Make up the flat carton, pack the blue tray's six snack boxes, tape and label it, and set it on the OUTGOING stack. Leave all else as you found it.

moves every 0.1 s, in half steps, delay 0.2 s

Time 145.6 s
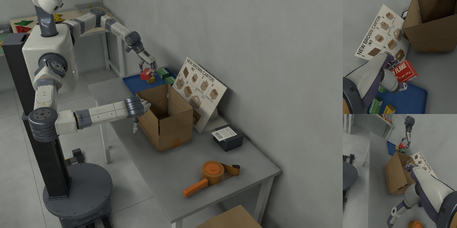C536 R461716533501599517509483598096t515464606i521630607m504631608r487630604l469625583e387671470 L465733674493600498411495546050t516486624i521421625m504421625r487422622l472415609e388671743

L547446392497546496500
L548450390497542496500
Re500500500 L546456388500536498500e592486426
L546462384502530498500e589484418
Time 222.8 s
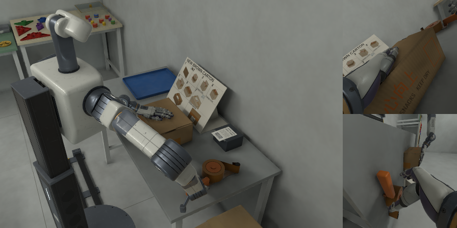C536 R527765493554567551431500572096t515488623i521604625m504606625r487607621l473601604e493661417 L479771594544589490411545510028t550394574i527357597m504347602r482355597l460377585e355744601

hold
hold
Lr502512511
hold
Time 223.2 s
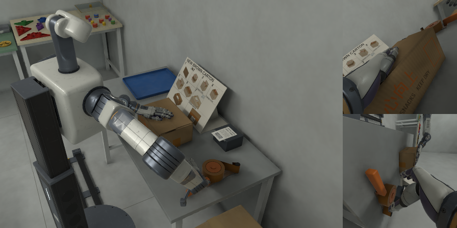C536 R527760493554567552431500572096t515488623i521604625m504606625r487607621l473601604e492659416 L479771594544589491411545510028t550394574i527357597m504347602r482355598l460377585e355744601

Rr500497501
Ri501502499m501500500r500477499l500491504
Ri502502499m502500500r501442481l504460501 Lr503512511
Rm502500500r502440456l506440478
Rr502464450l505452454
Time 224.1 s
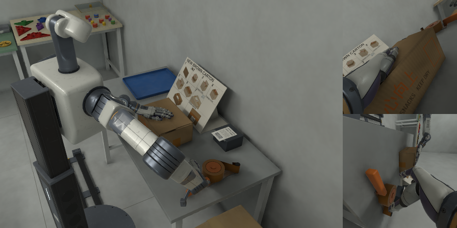C536 R527760493554567552431500572096t515488623i523604625m506606625r490540571l479539563e492659416 L479771594544589490411545510028t550394574i527357597m504347602r482355597l460377585e355744601

Rr500500496l500500498
Rr500501497
Rr500500498 Lm500506506
Rr500500499 Lm500505506
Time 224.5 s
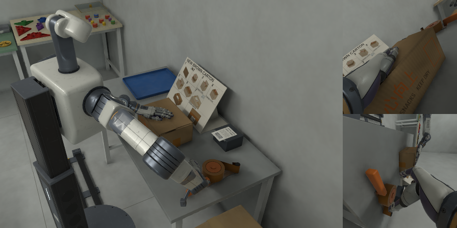C536 R527760493554567552431500572096t515488623i523605625m506606625r490540567l478539560e492659416 L479771594544589491411545510028t550394574i527357597m505346602r482355597l460377585e355744601

Li499501502
hold
Lm500509508
Li500501501m500510509
Li500502502m500508507
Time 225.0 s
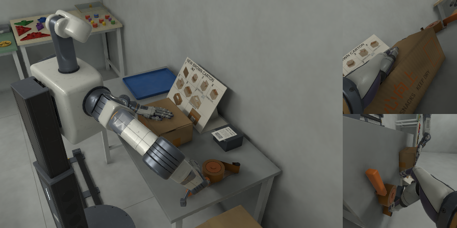C536 R527760493554567552431500572096t515488623i523605625m506606625r490540567l478539560e492659416 L479771594544589491411545510029t550395574i527356597m504346602r482355597l460377585e355744601

Li500501501m500505505r502512511
hold
Lm500506506
Li500501500l500503503
Li500501501
Li500501501
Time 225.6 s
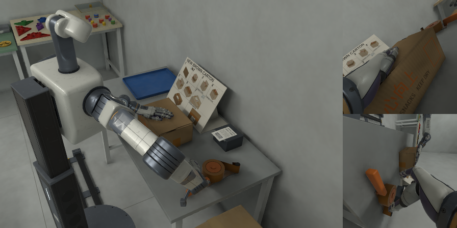C536 R527761493554567552431500572096t515488623i523605625m506606625r490540567l478539560e492659416 L479771594544589491411545510028t550395574i527356597m504347602r482355597l460377585e355744601

Lm500507507
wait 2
Lm501507508
Lt499500500
hold
Li500501502m500506507l501503503
Rt500504501i500497501m500498500 Lr503512512
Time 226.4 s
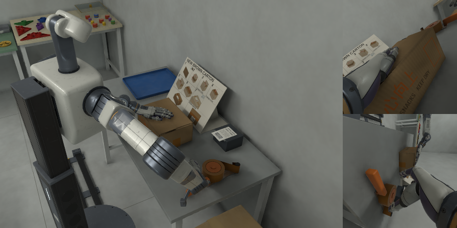C536 R527761493554567552431500572096t515488623i523605625m506606625r490540567l478539560e492659416 L479771594544589490411545510028t549394574i527356597m504347602r482355597l460377585e355744601

R502526502500506500500t500517502i500488501m500488500
R505558503500514500500t500516501i500488501 Li500502502m500505506l501503504
R505574503500514500500t500513500i500490499m500488500 Lm500505505l501504504
R504570501498510500500t500509499i500491499m500488500 Lt500500501m500506506l501503504
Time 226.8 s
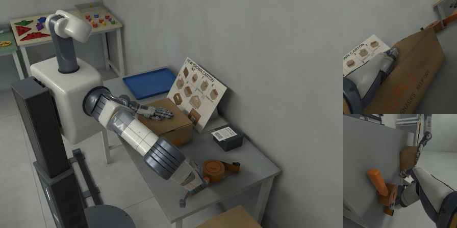C536 R527766493556566549434500575079t515501625i523594626m506597625r490540567l478539560e494663417 L479771594544589490411545510028t549394574i527356597m504346602r482355597l460377585e355744601

R502558502498506500500t500507500i500490500m500488500 Ll500503504
R500550502t500509500i500488500m500488500 Lt504501500m500505505
R502534502t500506500i500495500m500495500 Lt506501500i500500499r502511510l500502502
R502518502i500495500m500495500 Li500500499m500505504l500501501
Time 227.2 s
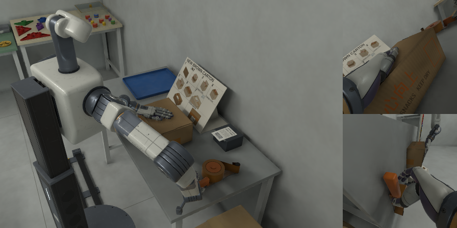C536 R528778493559567546438500578055t515512624i523582626m506582625r490540567l478539560e501670423 L479771594545589491411546510027t550395575i527357598m505347603r483356598l460378586e355744601

Rt500501500i500499500m500498500 Lt503501500i500500499m500505504
Rt501509499i500494499m500494498r500500498l500501499 Lt499500500i500500498m500505503l500502502
Rt500504500i500495500m500495500r500500499l501500500 Lt499500500i500499497m500504502r502510510l500502502
Rt500504500m500495500 Lt501500500i500499497m500503501l500502502
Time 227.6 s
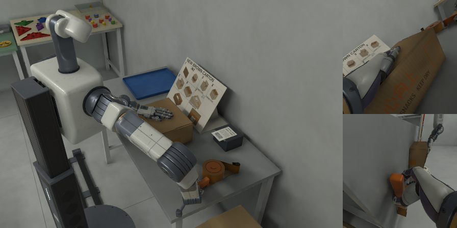C536 R528780493559567546438500578045t515517624i523577625m506577625r490540566l478539559e502672424 L479771594545589490411545510029t555396575i527356597m505347603r483355598l460377585e355744601

Rt500502501i500496501m500497501r500500501l500500501 Li500500498m500505503
Rt500503500i500495500m500495500 Li500501501m500501501l500503503
Rt500504500i500494500m500495500 Lt502501501i500502503m500501500
Rt500504500i500494500m500495500 Li500502503m500499500r502512512
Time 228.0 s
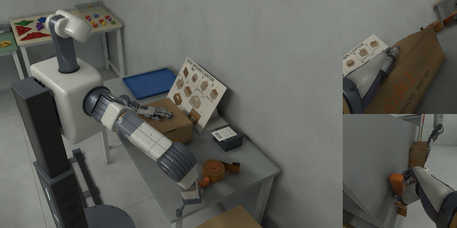C536 R528780493559567546438500578034t515522624i523571626m506571625r490540566l479539560e502671424 L478771594544590490411544510029t555395574i527357595m505347600r482354596l460376584e355744601

Rt500504500i500495500m500495500 Li500501502m500504506
Rt500504500i500494500m501495500 Lt503502502r502513512l500504504
Rt500504500i500494500m501495500 Lm500505506
Rt500504500i500494500m500495500 Lm499505506r502513512
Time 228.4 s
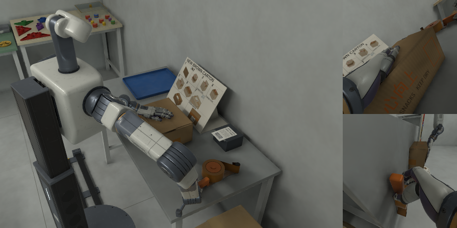C536 R528780493559567546438500578023t515526624i523564626m506565625r490540566l478539560e502671424 L478771594544589490411544509029t556396574i527356596m505346601r482354597l460377584e355744601

Rt500499500i500499500m500495500 Lt503502501i500501502m499506506l501504505
Rt500504499i500496499m500498499 Lt501501501l500504504
Rt502522493i498488496m499492496r500500498l501500498 Lm499505505l500504505
Rt504537485i497481493m499485492r500500497 Li499501501r502512512l500503504
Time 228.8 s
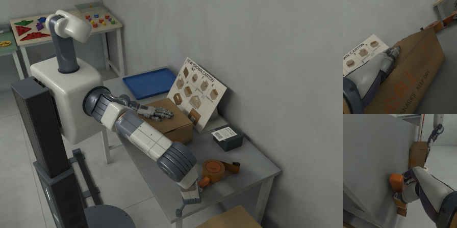C536 R528780493559567546438500578019t515527624i524560626m507561625r490540566l478539560e502671424 L479771594544589490411545510030t556396574i527356597m505347602r483355597l460377585e355744601

Rt505543478i496477489m499481489r500500497l501500497 Li499500501
Rt505542479r500500497 Ll500503503
Rt505542479i496476489m497480490r500500497l501500497 Li500501501m500505506
R502502500500500500500t505543478r500500497 Lt500501501i500500499
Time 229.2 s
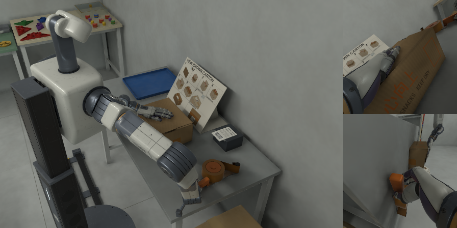C536 R528780493559567546438500578015t516529624i524559626m511559624r490540563l479539557e502671424 L479771594544589490411545510030t556396574i526356596m504347602r482355597l460377585e355744601

Rr500500497l500500498 Li500500499l501504504
Rr500500497l500500498 Li500501501
hold
Rr500501498l500501498 Lt500501502m499505506
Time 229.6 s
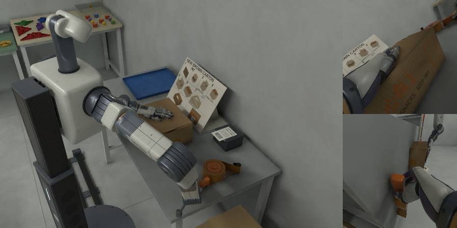C536 R528780493559567546438501578015t513529624i521560626m500559625r490540559l479539553e502672424 L479771594544589490411545510030t555396574i526356596m505347602r483355598l460377585e355744601

R502498502 Lt501501502
R505476505505500495500 Lt500501502l500503503
R509446509511500490500t507543478m505480489r499501499l500501499 Lm499505505
R514424512512502486500 Lm499504504r502512511
R518420513514502484500 Lt500501501i501500500l500503504
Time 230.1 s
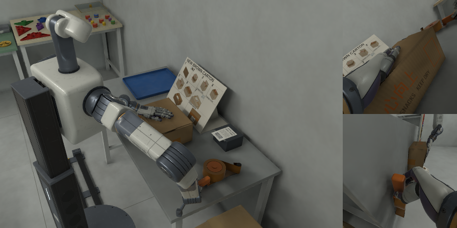C536 R529775494561563548438500578015t514529624i521560626m501560625r490541557l479541552e500669422 L479771594544589490411545510030t556396575i526357597m504347602r482355598l460378585e355744601

R523422519514500484500t506542479r500501499l500501499 Lm499505505
R528426522514498484500
R532428526512500486500e475484481 Lt499500501i501500501l500503503
R534428527509500491500t510542479i498478490m498477486r500502499e475488483 Ll500504504
